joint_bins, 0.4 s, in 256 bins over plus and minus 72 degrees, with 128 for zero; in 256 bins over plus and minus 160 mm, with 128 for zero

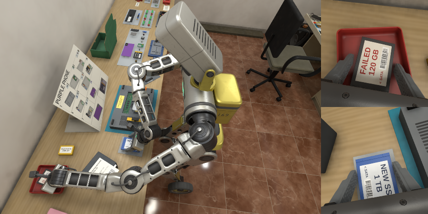R joints 84 -19 -113 93 -127 90 127, 353 127 36, 58 -8 -81, -13 -99 1, 69. L joints 64 30 -60 39 -108 47 -15, 696 316 18, 56 -16 -81, -28 -96 0, 79. Torso joints 392. Base. Camera 236 531 951, -4 -58 -82, -100 -2 6

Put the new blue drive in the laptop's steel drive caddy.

131 129 132 130 130 130 127 141 128 128 128 128 128 128 128 182 128 128 128 128
